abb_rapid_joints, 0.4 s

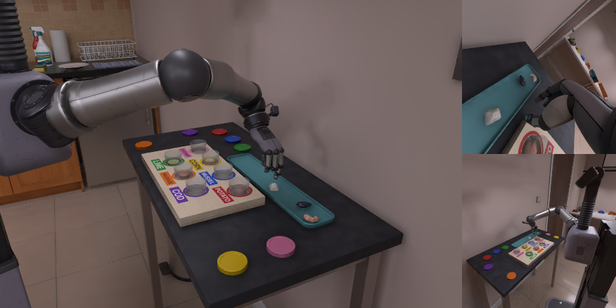R joints 123 52 41 91 83 94 -45, 487 -363 938, -1 1 -100, -23 -97 0, 15, tips 12 20 104, 13 59 106, 6 36 62, -8 34 56. Torso joints 758. Base. Camera -124 -900 1336, 61 69 -40, 74 -67 -2
MoveAbsJ [122.6,51.7,41.0,91.2,83.5,94.1,-45.5], vmax, fine, tool0;
g_MoveTo 15.2;
Set_thumb [12.4,19.7,104.2];
Set_index [12.5,58.7,105.6];
Set_middle [5.5,36.4,62.5];
Set_ring [-8.4,34.0,55.9];
Set_torso [757.5];
Set_base [0.0,0.0,0.0];

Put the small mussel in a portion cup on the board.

MoveAbsJ [111.5,47.0,41.1,63.7,90.2,92.7,-48.9], vmax, fine, tool0;
g_MoveTo 14.9;
Set_thumb [12.2,19.7,104.6];
Set_index [12.4,58.9,105.6];
Set_middle [5.5,36.5,62.0];
Set_ring [-8.1,34.0,55.6];
Set_base [-0.1,0.0,0.0];
